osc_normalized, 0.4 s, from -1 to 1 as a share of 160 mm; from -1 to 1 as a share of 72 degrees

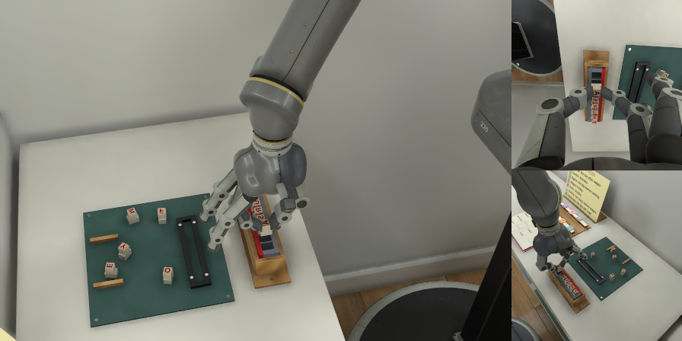R 475 -127 102, 4 0 -100, 99 -12 4, 9, tips 0 -17 175, 30 94 176, 0 15 177, -30 98 176. Camera 749 579 1001, -24 -65 -72, -94 33 1

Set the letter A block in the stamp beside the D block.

[0.002, 0.000, -0.057, 0.000, 0.000, -0.007, 1.00, 0.000, 0.000, 0.000, 0.000, 0.000, 0.000, 0.000, 0.000, 0.000, 0.000, 0.000, 0.000]
